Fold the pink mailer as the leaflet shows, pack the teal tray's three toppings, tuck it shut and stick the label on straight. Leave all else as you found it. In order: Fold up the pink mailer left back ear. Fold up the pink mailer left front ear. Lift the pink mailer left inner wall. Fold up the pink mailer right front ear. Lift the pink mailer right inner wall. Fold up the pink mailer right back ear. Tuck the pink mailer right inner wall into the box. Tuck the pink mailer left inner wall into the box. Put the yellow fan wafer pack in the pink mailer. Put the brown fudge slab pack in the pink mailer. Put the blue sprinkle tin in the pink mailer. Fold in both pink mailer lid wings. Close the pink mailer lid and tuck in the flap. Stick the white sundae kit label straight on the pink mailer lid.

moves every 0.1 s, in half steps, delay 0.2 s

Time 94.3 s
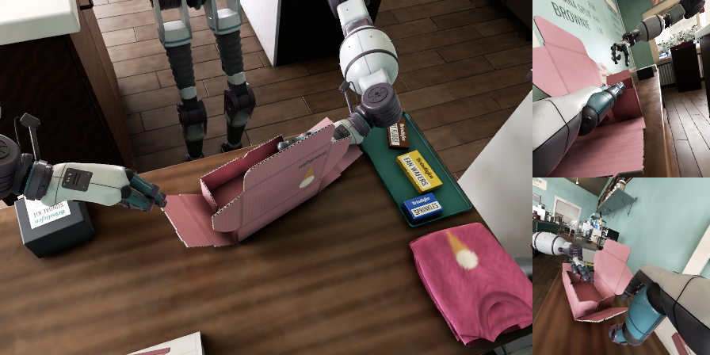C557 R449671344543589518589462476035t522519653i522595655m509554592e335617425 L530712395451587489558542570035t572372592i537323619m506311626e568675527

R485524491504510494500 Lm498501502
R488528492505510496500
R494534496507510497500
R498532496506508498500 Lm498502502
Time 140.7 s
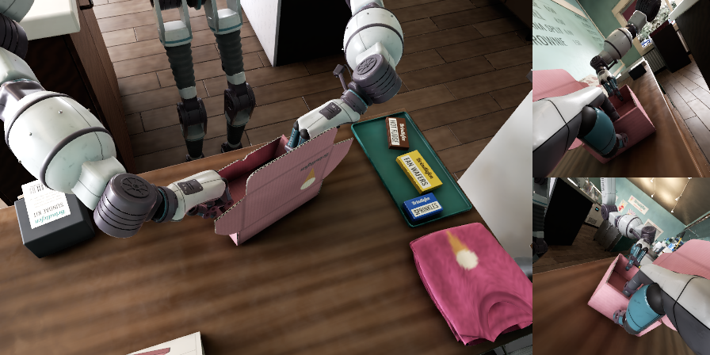C557 R483699356525597507579476557000t525547652i530570655m509557578e372631408 L529697390477594475577533555000t522453651i523421655m509444579e579667524

L498512494521500472500
L498514494523500471500
L500518496523500471500
L500520496520500474500
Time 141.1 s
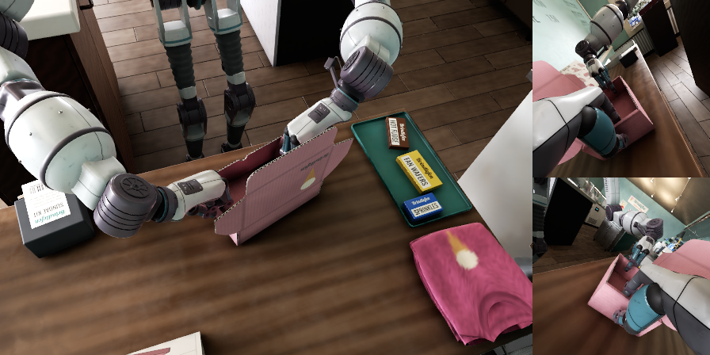C557 R483699356525597507579476557000t525547652i530570655m509557578e372631408 L528696390497599489581509558002t522455652i523422654m509444579e582662514

L506520500507500491500t502479492i505526491
L512518504495500509500
L514516507490500517500
L511516506487500521500
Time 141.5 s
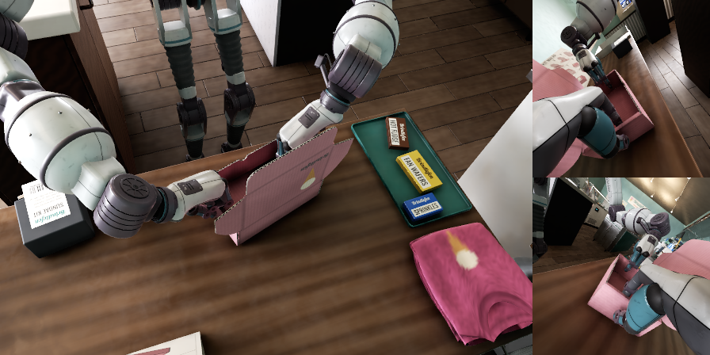C557 R483699356525597507579475557000t525547652i530570655m509557578e372631408 L528696389502600492581503558003t523457652i525424654m509444579e582660511

L510514504487500521500
L510512504487502521500
L509510505485502521500
L509508505485500521500
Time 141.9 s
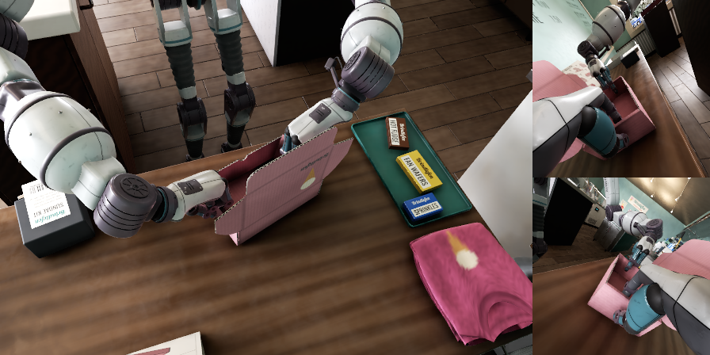C557 R483699356525597507579475557000t525547652i530570655m509557578e372631408 L529696390487597482579522557001t524454651i526422655m509444579e581664519

L508506503485500521500
L507504501485502521500
Li502529488
L504502498496500506500
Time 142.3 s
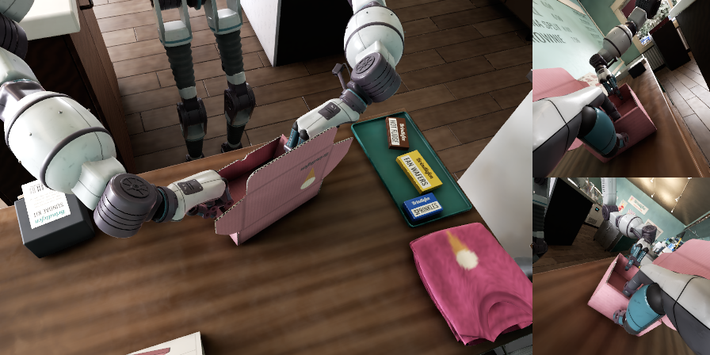C557 R483699356525597507579476557000t525547652i530570655m509557578e372631408 L529697390472592471575539554000t524453651i526420656m509444579e579668526

L503500497
hold
hold
hold
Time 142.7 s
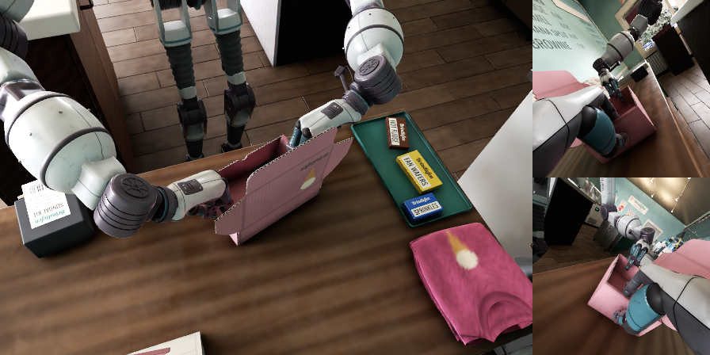C557 R483699356525597507579476557000t525547652i530570655m509557577e372631408 L529697390470591470574542553000t522452650i523423654m509444579e578669527

L500504496507500491500
L497504493515500479500
L497504493519500473500
L495508493522500474500
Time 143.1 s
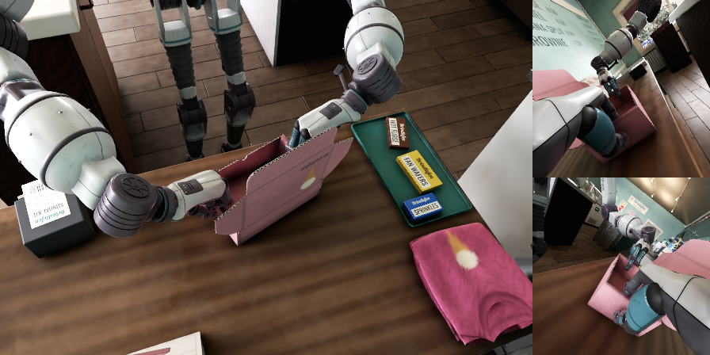C557 R483699356525597507579476557000t525547652i530570655m509557578e372631408 L529697390478594475577533555000t523452651i524424654m509444579e580666524

L497512493522500474500
L497514493521500472500t501482493i504524491
L496516495521500472500
L498520496520500474500
